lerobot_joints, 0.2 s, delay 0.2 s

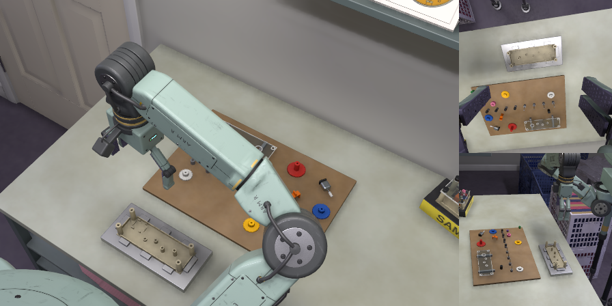R joints 20 117 -58 102 -54 111 -83, 516 252 284, 0 0 -100, 0 100 0, 120. Torso joints 600. Base. Camera 148 -277 1148, 46 40 -80, 66 -75 1
{"j1.pos": 19.8, "j2.pos": 117.2, "j3.pos": -58.0, "j4.pos": 102.2, "j5.pos": -54.1, "j6.pos": 111.3, "j7.pos": -82.7, "grip.pos": 100, "t1.pos": 600.0, "forward.pos": 0.0, "left.pos": 0.0, "turn_left.pos": 0.0}

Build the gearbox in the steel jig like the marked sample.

{"j1.pos": 19.9, "j2.pos": 117.1, "j3.pos": -60.5, "j4.pos": 101.6, "j5.pos": -55.4, "j6.pos": 109.7, "j7.pos": -79.3, "grip.pos": 67, "t1.pos": 599.9, "forward.pos": 0.5, "left.pos": 0.1, "turn_left.pos": 0.0}
